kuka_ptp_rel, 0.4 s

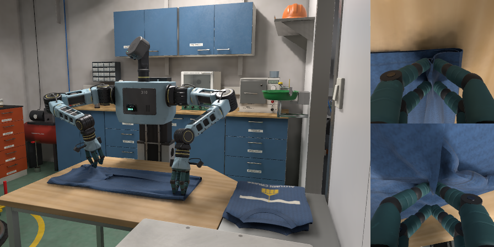R joints 80 52 -101 122 -91 77 5, 323 -141 51, -24 9 -97, -44 -90 2, 0, tips 18 -9 132, 19 6 132, -19 4 132, -19 -7 132. L joints 92 70 -118 104 -107 52 40, 493 352 27, 28 0 -96, 96 -1 28, 1, tips 18 8 132, 19 -9 133, -19 -9 132, -19 8 132. Torso joints 711. Base. Camera 1624 729 493, -94 -29 -16, -30 95 0

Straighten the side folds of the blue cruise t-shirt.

L: PTP_REL {A1 0.35, A2 -2.69, A3 0.87, A4 -3.87, A5 6.45, A6 4.16, A7 -4.22}
L: GRIP(0.0)
L: SET_thumb({thumb_x 0.0, thumb_y 14.6, thumb_z 4.8})
L: SET_index({index_x 0.0, index_y -20.2, index_z 8.0})
L: SET_middle({middle_x 0.0, middle_y -18.2, middle_z 8.3})
L: SET_ring({ring_x 0.0, ring_y 18.9, ring_z 8.5})
